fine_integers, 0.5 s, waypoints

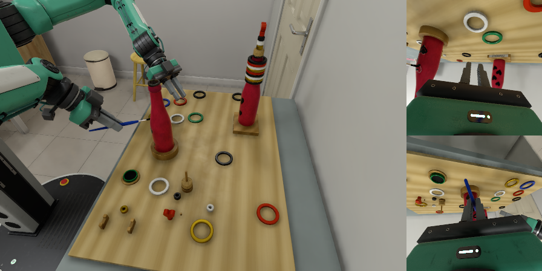R 483 -5 129, 57 21 -79, -34 94 0, 8. L 635 177 120, 60 -51 -61, 65 76 -1, 16. Base. Camera 763 -465 542, -5 73 -69, 100 8 1
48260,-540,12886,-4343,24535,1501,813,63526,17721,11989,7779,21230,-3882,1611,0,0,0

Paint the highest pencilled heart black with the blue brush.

48772,-601,12864,-4346,24538,1514,14,63531,17692,11997,7784,21232,-3874,1611,3,-12,5
